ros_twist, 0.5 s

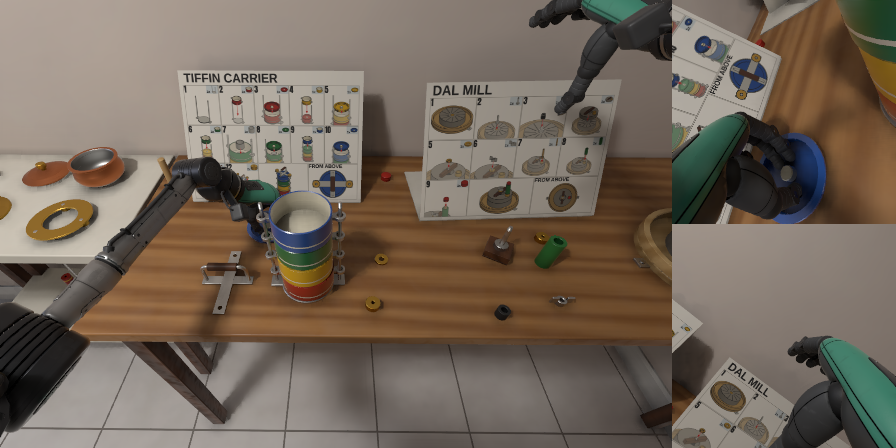R 578 -296 379, 56 10 -82, 81 14 57, 96, tips 15 -19 120, 21 113 120, 3 113 122, -12 114 118, -26 105 102. L 617 152 19, 5 4 -100, -64 77 0, 23, tips 15 -27 125, 24 -66 126, 6 -64 125, -10 -40 66, -21 -39 60. Base. Head 0 42. Camera 112 0 542, 70 0 -72, 0 -100 0

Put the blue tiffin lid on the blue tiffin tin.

right_twist: {linear: {x: 0.000, y: 0.000, z: 0.000}, angular: {x: 0.00, y: 0.00, z: 0.00}}
right_gripper: {position: 0.096}
right_thumb: {thumb_x: 0.000, thumb_y: 0.000, thumb_z: 0.000}
right_index: {index_x: 0.000, index_y: 0.000, index_z: 0.000}
right_middle: {middle_x: 0.000, middle_y: 0.000, middle_z: 0.000}
right_ring: {ring_x: 0.000, ring_y: 0.000, ring_z: 0.000}
right_little: {little_x: 0.000, little_y: 0.000, little_z: 0.000}
left_twist: {linear: {x: 0.000, y: 0.000, z: 0.000}, angular: {x: 0.00, y: 0.00, z: 0.00}}
left_gripper: {position: 0.008}
left_thumb: {thumb_x: 0.000, thumb_y: -0.010, thumb_z: 0.000}
left_index: {index_x: 0.001, index_y: 0.017, index_z: -0.001}
left_middle: {middle_x: 0.000, middle_y: 0.003, middle_z: -0.002}
left_ring: {ring_x: 0.000, ring_y: 0.000, ring_z: 0.000}
left_little: {little_x: 0.000, little_y: 0.000, little_z: 0.000}
cmd_vel: {linear: {x: 0.000, y: 0.000}, angular: {z: 0.000}}
head: {pan: 0.00, tilt: 0.00}
